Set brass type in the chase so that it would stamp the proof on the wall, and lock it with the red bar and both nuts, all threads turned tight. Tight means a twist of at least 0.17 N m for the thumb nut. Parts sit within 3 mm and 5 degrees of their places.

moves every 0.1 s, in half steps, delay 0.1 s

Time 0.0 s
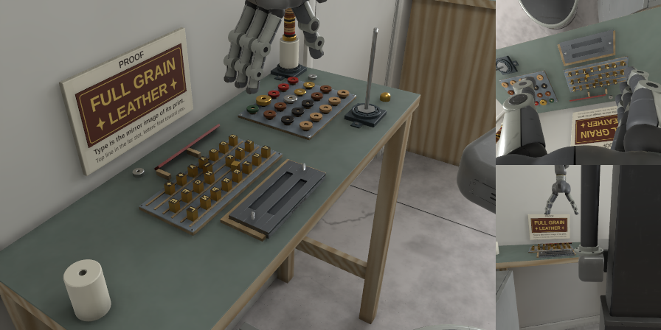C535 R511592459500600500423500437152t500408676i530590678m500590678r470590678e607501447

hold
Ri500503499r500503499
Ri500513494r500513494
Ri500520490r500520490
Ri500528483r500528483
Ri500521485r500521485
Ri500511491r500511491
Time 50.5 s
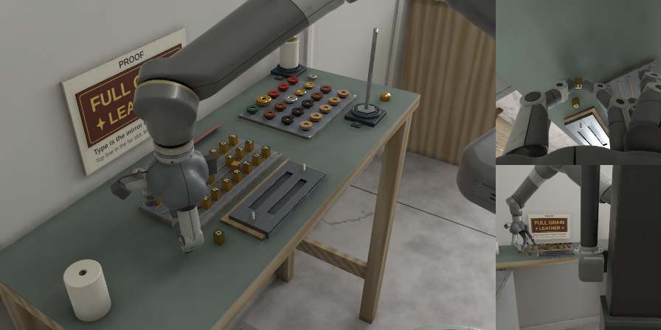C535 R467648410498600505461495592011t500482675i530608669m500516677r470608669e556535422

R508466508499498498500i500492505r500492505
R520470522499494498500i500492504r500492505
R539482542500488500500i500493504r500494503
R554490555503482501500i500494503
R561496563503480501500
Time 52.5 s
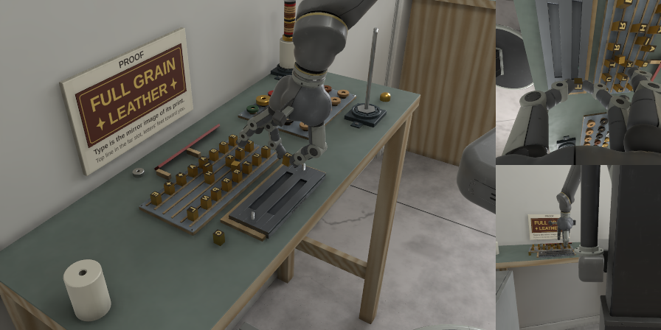C535 R516643460484598512420480557011t500482675i530595676m500516677r470596676e596505442

R500506500
hold
hold
hold
R500510500
R502522499501500502500
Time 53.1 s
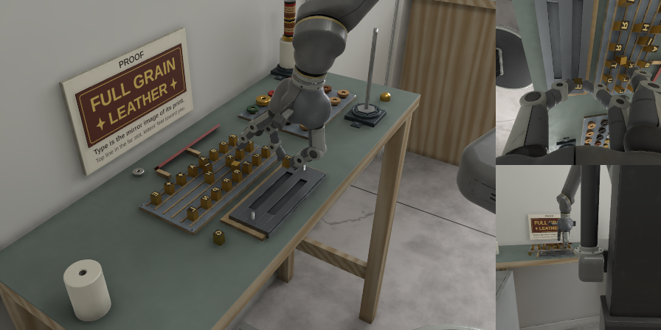C535 R516644460483598512420480557011t500482675i530595676m500516677r470596676e595505442

R503524501
R501518502
R501512502
R500506500
R502502499
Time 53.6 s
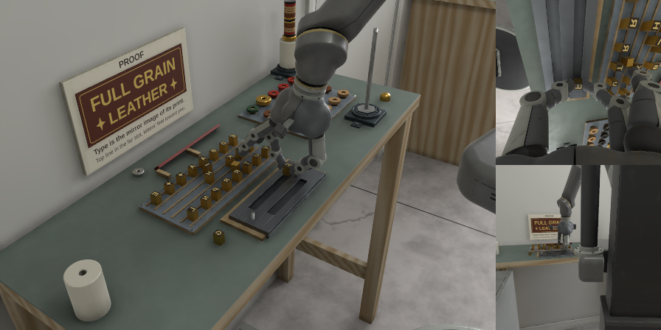C535 R516649460483598512420479557011t500482675i530595676m500516677r470596676e592506442

R504502498499500498500
R503502501496500495500
R498502505494500492500
R498502505494502492500
R499502503495500493500
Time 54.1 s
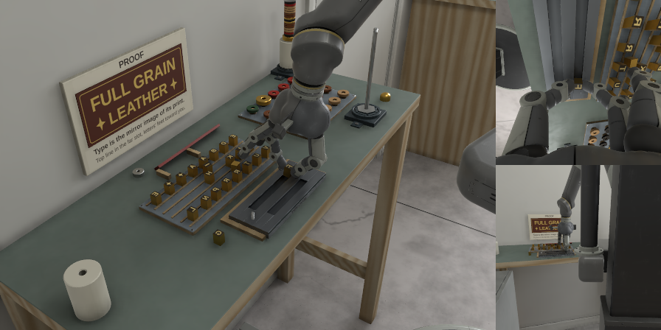C535 R516650461487599509420484557011t500482675i530595676m500516677r470596676e590508445

hold
hold
R500502500
hold
Rt500507498m500490497r500499500
Rt500502499m500497499r500499500
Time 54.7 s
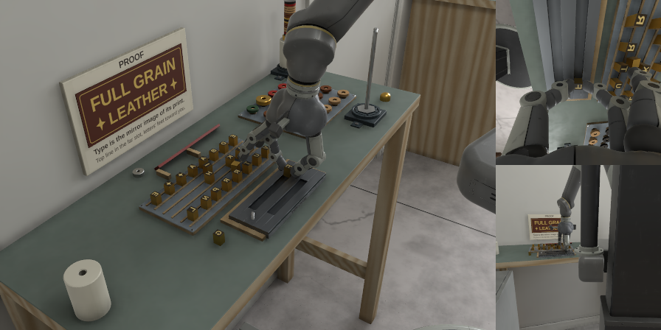C535 R516650461489599508419487557011t500482675i530595676m500516677r470596676e589508445

Rt500499500m500501500r500501500
Rt500497500m500502499r500501500
Rt500496500
Rt500497500m500501499
R500500500t500497501
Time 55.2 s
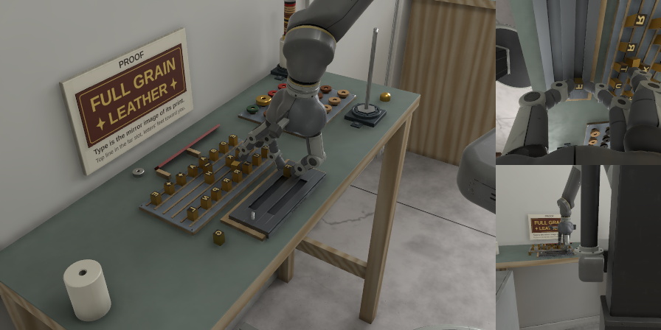C535 R516650461489599508419487557015t500481675i530595676m500519677r470596676e589508445

R500492500t500497501
R500484500t500497501
R500476500i500507497r500507497
R501474502i500517491m500501501r500516491
R493478505i500518489r500520487
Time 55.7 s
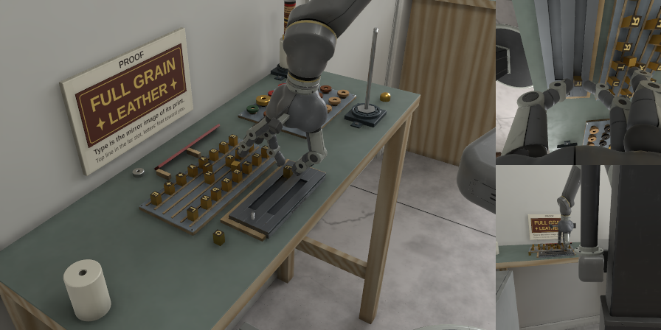C535 R516646461489599508419486557018t500478676i530599675m500519677r470600675e592506445

R484484513499500498500i500515490r500516489
R464492528496500495500i500512491r500512491
R444498543495500493500i500511491r500509493
R438500548494498492500
R444498543495498493500r500503497
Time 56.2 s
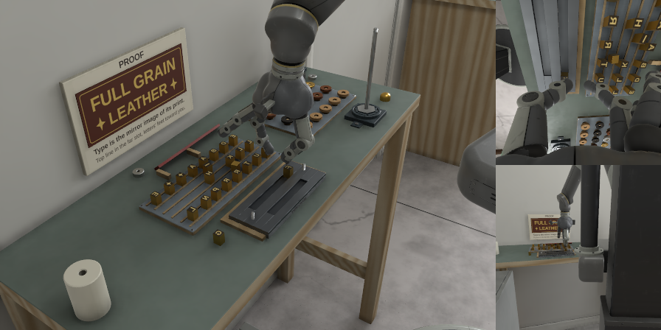C535 R507643468493600505419491557020t500478676i530621660m500521678r470622659e585511450

R462496529497500497500i500502498r500502498
R480498515499500498500r500503497
R493504505r500504496
R498508501
R500506500
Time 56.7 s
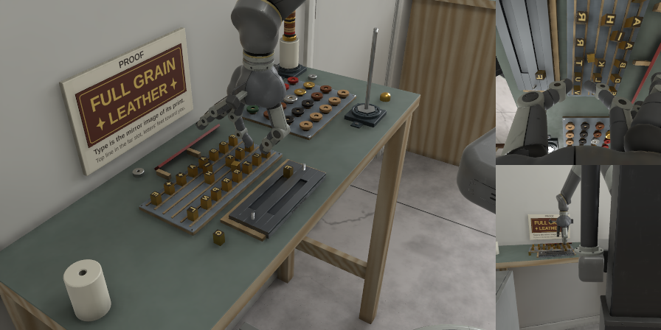C535 R499643473496600503418495557020t500478676i530624657m500521678r470622660e579515454

R500504500r500503497
hold
hold
hold
R500514500r500503497
